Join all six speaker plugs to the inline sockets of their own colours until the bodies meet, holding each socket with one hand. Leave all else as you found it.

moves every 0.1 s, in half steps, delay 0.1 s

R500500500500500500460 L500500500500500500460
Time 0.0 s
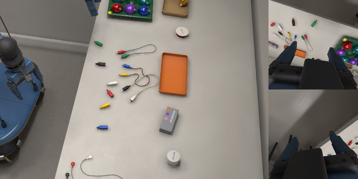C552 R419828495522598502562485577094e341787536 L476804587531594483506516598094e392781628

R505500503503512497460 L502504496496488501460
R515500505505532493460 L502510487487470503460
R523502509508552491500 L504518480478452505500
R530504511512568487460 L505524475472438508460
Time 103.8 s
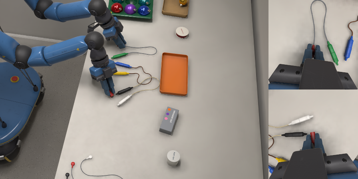C552 R496847509530587460420500440013e405829535 L507848576550586493486500401012e415834614

R500466513506468513500 L496458501
R500476518508456519500 L494454502
R503492521508450519500 L490458503
R504500523509446516500 L490472503
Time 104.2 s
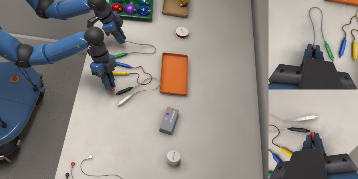C552 R496840512529591472438496421013e409824533 L506838577550586493486500401012e418831612

R501502523510446515500
R501500523512446511500
R501502523512446508500
R503502521511446507500
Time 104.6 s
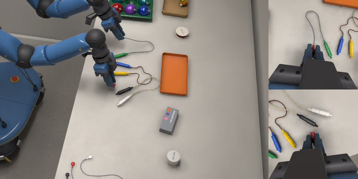C552 R496841517528596491477498403013e410822529 L505836577550587493486500401012e418831612

R503500521510444502500
R501498523510444499500
R501498523512446498500
R501500523512446495500
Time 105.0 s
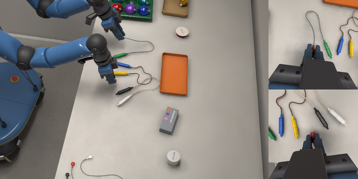C552 R497841522526596511519506402013e411820526 L505836577550586493486500401012e418831612

R501500523512446492500
R501498523512446490500
R501498523512446487500
R503498521514448483500
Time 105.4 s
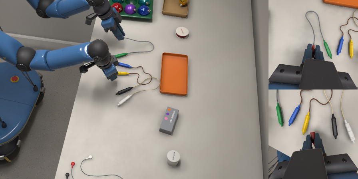C552 R497841526524593528554511417013e412819524 L505836577550586493486500401012e418831612

R503496521516448481500
R500498521514448480500
R500498521513450478500
R501496520512458477500
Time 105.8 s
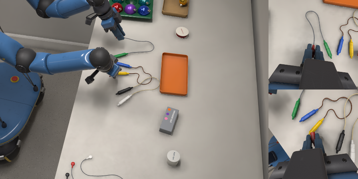C552 R498841531521586547584509446013e412817521 L505836577550586493486500401012e418831612

R503496516512466480500
R501498510508478485500
hold
R498498501502498499500
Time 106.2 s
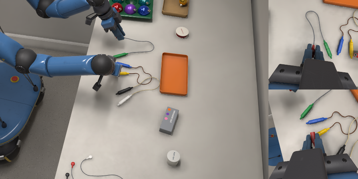C552 R498840535519578559596498471013e412816519 L505836577550586493486500401012e418831612

hold
hold
R498498510508510509500 L503496500489492496500
R498496520518520518500 L506492498478484493500
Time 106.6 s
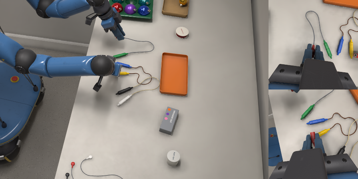C552 R498840535519578560596498471013e412817519 L505836577550586493486500401012e418831612

R498492528528526526500 L506492495467480492500
R497490534533532532500 L508490494458476488500
R497488537535534538500 L509488495454476489500
R496488535537530540500 L509488495453476491500
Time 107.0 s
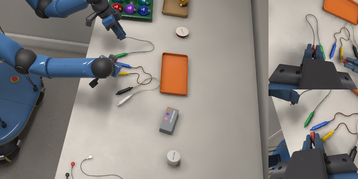C552 R498839541518569570586523455013e412817519 L507834576557580481500476403012e415835616

R496488535535528541500 L509488495454476492500
R497490534535528544500 L507488496452478493500
R496488535535524544500 L507486496451480495500
R496488535535522544500 L509486495451482495500
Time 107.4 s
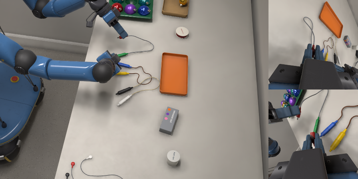C552 R497836550515551585557565450013e411818519 L509831575568564463516439422012e409841622

R497488534535520547500 L507488496451484497500
R497488534533518548500 L507486496449486499500
R497488534533516548500 L507486496449486499500
R496488532533514551500 L506486498449488499500
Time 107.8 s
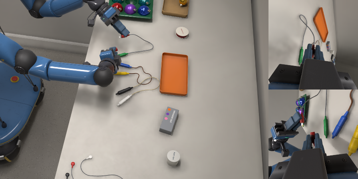C552 R497834556513535593526589462013e411819520 L511828574573549452522417450012e406844626

R496486532533510551500 L506486498448490500500
R496486532532508549500 L507486499449492502500
R496490527527504540500 L506488498457496502500
R498492520522502532500 L503490497467498502500
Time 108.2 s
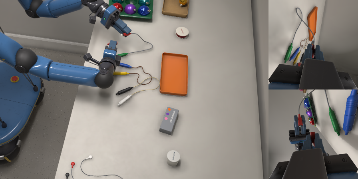C552 R496831564512516598486598486013e411820522 L512826573577528443526404488012e401848629

R499494508511502519500 L502496499482498500500
R498498501 L500498500
L500498500500500500500
hold
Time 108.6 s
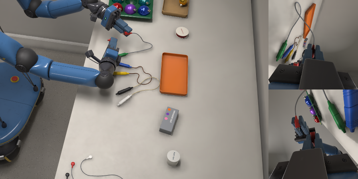C552 R496830566511508599471596496013e411820523 L513824573578519440527404504012e399849630

L498504501
L490522501
L482540497500500503500
L478542495
